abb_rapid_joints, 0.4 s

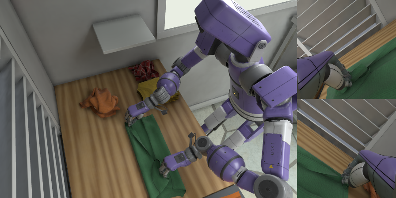R joints 39 30 -38 114 -14 -60 52, 539 -128 830, 42 0 -91, 91 1 42, 0, tips 16 44 124, 22 53 127, 3 50 126, -13 47 122. L joints 86 57 -104 127 -15 -72 103, 479 166 836, 42 0 -91, -91 0 -42, 0, tips 16 -39 125, 22 -52 126, 6 -50 125, -13 -47 122. Torso joints 424. Base. Camera 677 496 1823, -22 -58 -78, -93 36 0
T_ROB_R: MoveAbsJ [39.0,30.4,-37.6,114.5,-13.5,-59.8,52.3], vmax, fine, tool0;
T_ROB_R: g_MoveTo 0.0;
T_ROB_R: Set_thumb [15.8,43.6,124.1];
T_ROB_R: Set_index [22.5,53.4,126.6];
T_ROB_R: Set_middle [3.5,49.5,125.9];
T_ROB_R: Set_ring [-12.6,47.1,121.9];
T_ROB_L: MoveAbsJ [85.9,56.5,-104.1,126.7,-15.0,-72.1,102.8], vmax, fine, tool0;
T_ROB_L: g_MoveTo 0.0;
T_ROB_L: Set_thumb [15.5,-39.1,125.0];
T_ROB_L: Set_index [21.9,-52.0,126.2];
T_ROB_L: Set_middle [5.9,-49.5,124.9];
T_ROB_L: Set_ring [-12.6,-47.3,121.9];
Set_torso [424.1];
Set_base [0.0,0.0,0.0];

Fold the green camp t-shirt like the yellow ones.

T_ROB_R: MoveAbsJ [39.4,30.2,-37.6,114.0,-13.3,-59.7,52.1], vmax, fine, tool0;
T_ROB_R: Set_thumb [22.0,85.3,96.3];
T_ROB_R: Set_index [17.6,22.6,110.2];
T_ROB_R: Set_middle [5.8,35.3,117.3];
T_ROB_L: MoveAbsJ [86.1,56.4,-104.0,126.2,-14.7,-71.7,102.7], vmax, fine, tool0;
T_ROB_L: Set_thumb [21.8,-84.9,96.3];
T_ROB_L: Set_index [17.7,-22.7,109.9];
T_ROB_L: Set_middle [4.7,-37.2,117.1];
T_ROB_L: Set_ring [-12.6,-48.1,121.8];
